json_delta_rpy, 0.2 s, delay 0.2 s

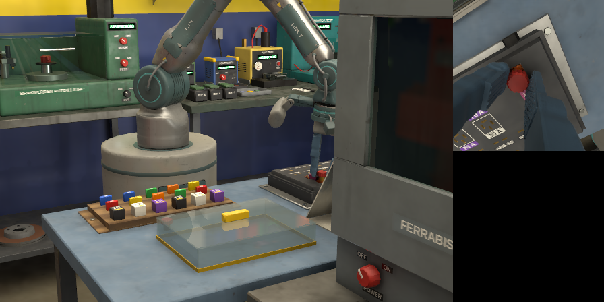R 447 247 74, -8 -8 -99, -70 -71 11, 24. Base. Camera 1660 -702 499, -85 48 -24, 49 87 0

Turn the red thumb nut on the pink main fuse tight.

{"arm": {"position": {"x": -0.8, "y": 4.5, "z": 0.0}, "rotation": {"roll": -0.1, "pitch": -0.1, "yaw": -19.5}, "grip": 0.15}}
